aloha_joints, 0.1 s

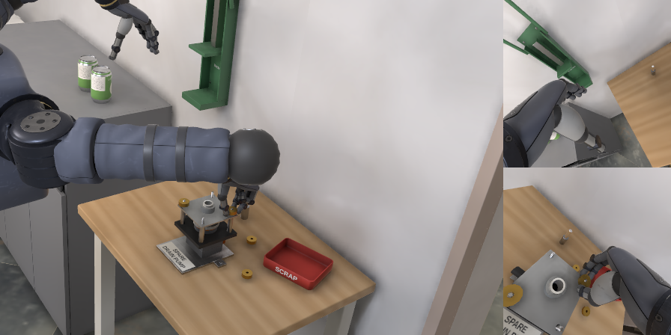R joints 101 45 -124 114 43 -52 86, 535 -178 131, -1 0 -100, 100 9 -1, 17, tips 16 31 124, 24 63 125, 6 62 125, -10 40 61, -21 40 55. L joints 100 51 -70 122 76 -98 67, 478 181 403, 0 0 -100, -100 0 0, 96, tips 15 12 123, 21 -106 124, 4 -106 125, -13 -107 122, -28 -104 102. Torso joints 788. Camera -302 -1082 958, 61 62 -50, 76 -64 12
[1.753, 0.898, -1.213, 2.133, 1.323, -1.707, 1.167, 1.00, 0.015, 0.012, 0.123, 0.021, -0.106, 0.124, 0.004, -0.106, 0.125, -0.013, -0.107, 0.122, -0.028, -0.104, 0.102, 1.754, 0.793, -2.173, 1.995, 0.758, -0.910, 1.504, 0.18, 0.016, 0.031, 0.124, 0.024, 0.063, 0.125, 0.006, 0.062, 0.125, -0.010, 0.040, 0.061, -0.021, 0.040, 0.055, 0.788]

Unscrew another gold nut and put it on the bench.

[1.750, 0.903, -1.214, 2.134, 1.322, -1.704, 1.165, 1.00, 0.015, 0.012, 0.123, 0.021, -0.106, 0.124, 0.004, -0.106, 0.125, -0.013, -0.107, 0.122, -0.028, -0.104, 0.102, 1.828, 0.830, -2.274, 1.940, 0.897, -0.575, 1.065, 0.02, 0.016, 0.048, 0.118, 0.022, 0.055, 0.123, 0.006, 0.054, 0.122, -0.010, 0.041, 0.058, -0.021, 0.040, 0.053, 0.788]
